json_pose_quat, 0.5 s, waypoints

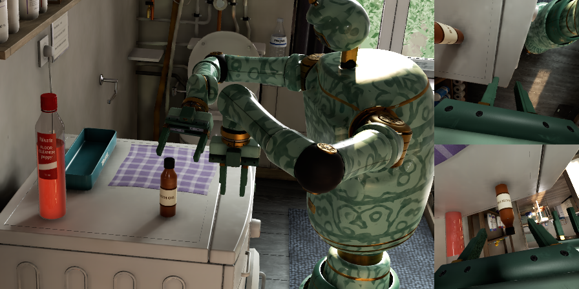R 524 21 137, 38 76 -53, -89 45 1, 85. L 419 187 117, -1 -1 -100, -96 29 1, 33. Base. Camera 753 1631 853, -18 -90 -39, -98 17 6
{"right": {"position": [0.524, 0.021, 0.137], "rotation": [0.412, -0.457, 0.745, 0.257], "gripper": 0.085}, "left": {"position": [0.419, 0.187, 0.117], "rotation": [0.008, 0.594, -0.804, 0.000], "gripper": 0.033}, "base": [0.000, 0.000, 0.000]}

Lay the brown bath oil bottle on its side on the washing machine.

{"right": {"position": [0.523, 0.022, 0.113], "rotation": [0.415, -0.458, 0.744, 0.255]}, "left": {"position": [0.417, 0.187, 0.092], "rotation": [0.004, 0.594, -0.804, 0.002]}}
